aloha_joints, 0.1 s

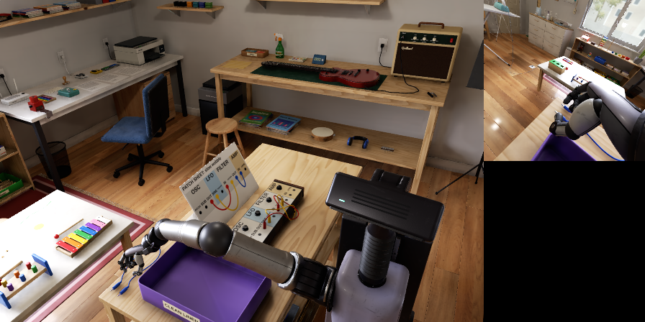R joints 144 45 -87 80 -82 49 126, 216 -721 127, 50 4 -86, 14 -99 3, 13, tips 14 22 91, 14 58 92, 6 36 63, -8 34 55. Torso joints 701. Base. Camera 750 53 1068, -73 -44 -52, -49 87 -4
[2.518, 0.784, -1.517, 1.400, -1.433, 0.861, 2.205, 0.16, 0.014, 0.022, 0.091, 0.014, 0.058, 0.092, 0.006, 0.036, 0.063, -0.008, 0.034, 0.055, 0.701, 0.000, 0.000, 0.000]

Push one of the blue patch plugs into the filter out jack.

[2.456, 0.974, -1.421, 1.118, -1.446, 0.819, 2.282, 0.16, 0.014, 0.022, 0.091, 0.014, 0.058, 0.092, 0.006, 0.036, 0.063, -0.008, 0.034, 0.056, 0.701, 0.000, 0.000, 0.000]
